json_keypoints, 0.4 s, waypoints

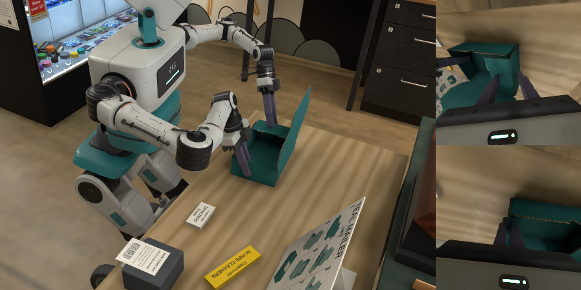R 428 -37 34, 37 -4 -93, 10 100 0, 9. L 452 196 84, 33 -47 -82, 8 88 -47, 52. Base. Camera 647 -1098 939, -24 77 -60, 95 32 4
{"right": {"points": [383.5, -32.6, 145.1, 426.9, -51.6, 33.9, 429.7, -22.9, 33.8]}, "left": {"points": [412.2, 252.6, 182.5, 455.0, 227.9, 67.4, 449.1, 164.8, 101.1]}, "base": [0.0, 0.0, 0.000]}

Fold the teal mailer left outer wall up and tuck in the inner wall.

{"right": {"points": [383.4, -31.9, 141.2, 427.2, -46.6, 29.9, 429.3, -26.2, 29.9]}, "left": {"points": [408.7, 209.4, 177.4, 453.7, 213.8, 62.6, 448.1, 157.8, 72.5]}, "base": [-0.1, -0.1, 0.000]}
